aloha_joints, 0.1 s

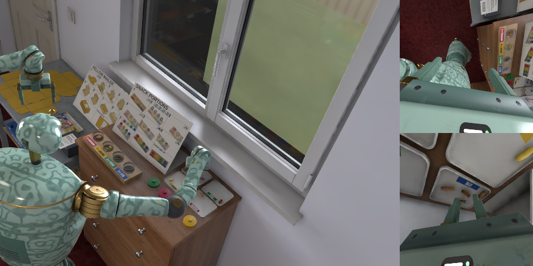R joints 74 65 -54 73 -124 90 139, 589 -496 995, 40 13 -91, -31 95 0, 30. L joints 160 36 -102 96 -92 140 -133, 339 175 1331, 0 0 -100, 61 -79 0, 110. Torso joints 311. Base. Camera -742 -743 2404, 74 15 -65, 32 -93 16
[2.787, 0.635, -1.789, 1.676, -1.605, 2.451, -2.326, 1.00, 1.291, 1.131, -0.949, 1.272, -2.168, 1.572, 2.425, 0.27, 0.311, 0.000, 0.000, 0.000]

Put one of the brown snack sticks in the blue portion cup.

[2.788, 0.636, -1.788, 1.677, -1.605, 2.452, -2.325, 1.00, 1.262, 1.097, -0.948, 1.235, -2.168, 1.524, 2.430, 0.27, 0.311, 0.000, 0.000, 0.000]
